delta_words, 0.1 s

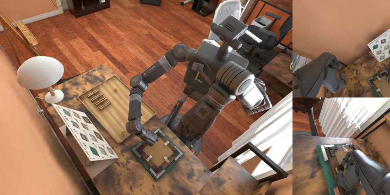R 113 1089 448, 0 100 0, 99 0 -15, 9, tips 18 29 106, 18 64 108, 6 44 66, -10 40 58, -21 40 53. L 174 524 259, 0 100 0, 75 0 66, 6, tips 17 -32 106, 18 -62 108, 6 -43 74, -10 -41 66, -22 -39 59. Base. Camera 1145, 7 81 59, 100 -8 0

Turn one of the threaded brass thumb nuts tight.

R left 1 cw 9 close 9t501509496i502489495m500500499r500501498l500501499 L right 0 close 1t500500501i500500500m500500500r500500500l500500500 B500500500
